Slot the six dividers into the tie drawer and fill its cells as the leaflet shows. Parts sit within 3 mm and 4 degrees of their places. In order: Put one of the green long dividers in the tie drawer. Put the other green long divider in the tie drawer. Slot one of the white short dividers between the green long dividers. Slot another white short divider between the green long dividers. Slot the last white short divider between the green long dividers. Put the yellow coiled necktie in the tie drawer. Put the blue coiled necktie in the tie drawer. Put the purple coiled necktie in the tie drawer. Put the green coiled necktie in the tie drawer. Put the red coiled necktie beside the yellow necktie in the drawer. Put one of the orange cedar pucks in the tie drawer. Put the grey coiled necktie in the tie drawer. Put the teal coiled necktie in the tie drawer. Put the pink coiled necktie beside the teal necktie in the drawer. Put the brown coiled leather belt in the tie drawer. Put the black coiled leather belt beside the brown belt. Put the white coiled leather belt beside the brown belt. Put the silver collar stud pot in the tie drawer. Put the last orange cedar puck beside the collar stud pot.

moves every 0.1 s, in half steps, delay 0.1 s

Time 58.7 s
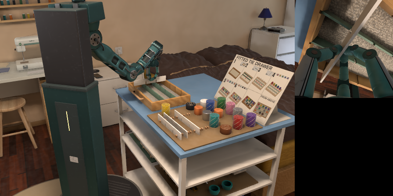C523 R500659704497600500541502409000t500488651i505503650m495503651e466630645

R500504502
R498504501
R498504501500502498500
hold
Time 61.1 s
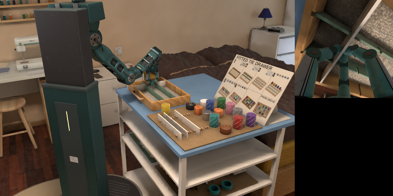C523 R499668704499600502540502409000t500488651i505503650m495503651e463634643

R500512500
R500508500
hold
hold
Rt500519489i479488484m523487482
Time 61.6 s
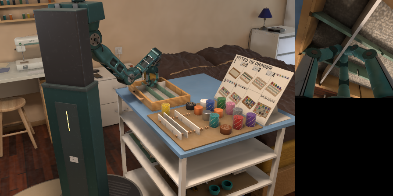C523 R499669704499600502540502409000t500488651i505503650m495503651e462634643

Rt500505498i495497497m506497497
Rt500499500i501500500m499500500
Rt500499500i501501500m499501500
Rt500499499i501501499m499501499
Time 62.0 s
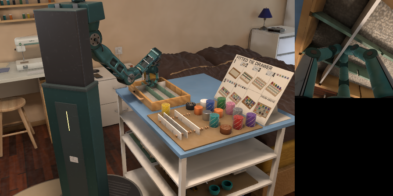C523 R499669704499600502540502409004t500485652i507504651m493504652e462634643

Rt500499499i501501499m499501499
hold
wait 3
R500500500
R500492500e502490500
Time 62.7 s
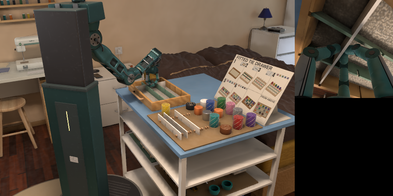C523 R499670704499600502540502409007t500484651i508505650m492505651e462634643

R500482500e502476500
R500470500e502464500
R500460500e503458503
R500448500i502501501m497502500e505454503
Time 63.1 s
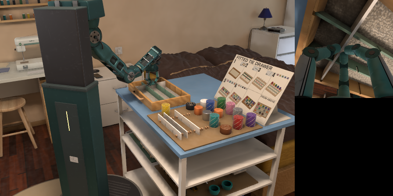C523 R499666704499600502540502409007t500484651i509505650m492505651e462630643

R500452500t500501501i504502502m495503501e503454503
R500458500e503454503
R500462500t500500501i503502502e502456500
R501460502e501456502
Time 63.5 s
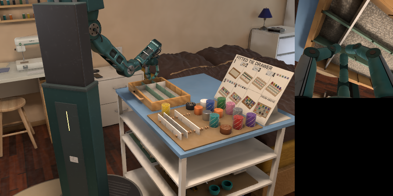C523 R499655704499600502540502409012t500485652i511507651m488507652e463621643

R501464502e502458500
R500464500e502458500
R500462500e502458500
R500464500e502458500
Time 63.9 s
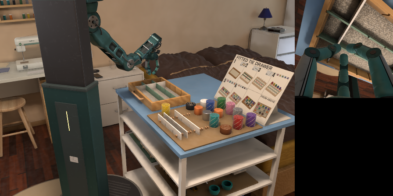C523 R499646704499600502540502409014t500484652i513507652m487507652e463612643

R500464500e502458500
R500464500e502458500
R500462500e502458500
R500462500e502458500
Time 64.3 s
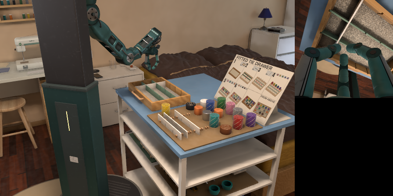C523 R499638704499600502540502409014t500484652i513507652m487508652e463603643

R500466500e500458500
R500478500e500462498
R500492500
hold
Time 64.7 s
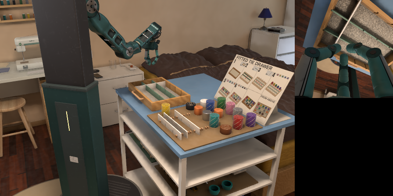C523 R499630704499600502540502409014t500484652i513507652m487508652e462595643

hold
hold
hold
R504506474500508500500
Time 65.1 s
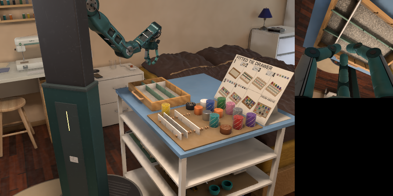C523 R499630704499600502540502409014t500484652i513507652m487508652e462594642

R507512444500516500500
R510518416500526500500
R512520398500534500500
R516524384500538500500
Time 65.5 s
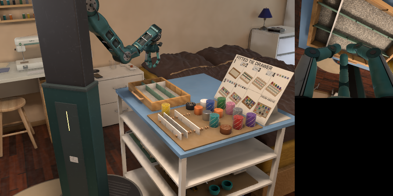C523 R501633688499600502523502403014t500484652i513507652m487508652e458602631

R517528379498538500500
R515528378498538500500
R515528378498540500500
R517526379498540501500
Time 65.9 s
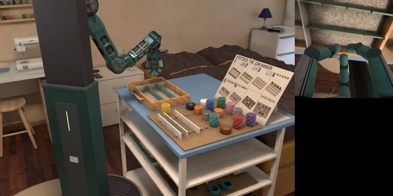C523 R505638665500600502498502400014t500484652i513507652m487508652e452609619

R517526377498538501500
R517526377498538500500
R517528379498540500500
R517528379498540500500
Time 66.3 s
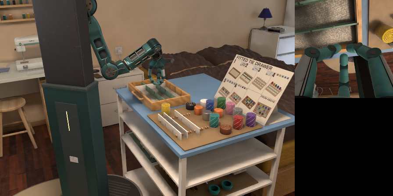C523 R508643638500600502469502405014t500484652i513507652m487508652e444613608

R517526377498540500500
R516526376496538499500
R517528377496538501500
R517528377498540501500
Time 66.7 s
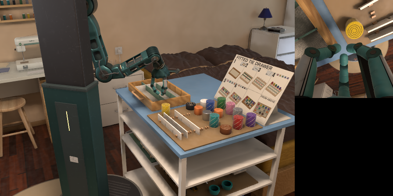C523 R512648611501600502442502418014t500484652i513507652m487508652e439614602

R519528377498540500500
R519528377498538500500
R519528379498538500500
R517532387498536500500
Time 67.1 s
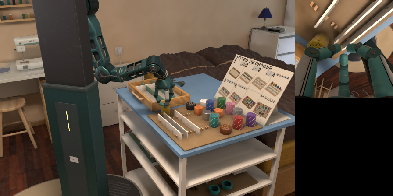C523 R516654582500600502419501442014t500484652i513507652m487508652e442613595

R516536401496532499500
R511540429496522501500
R507538454498514500500
R503524478498508500500
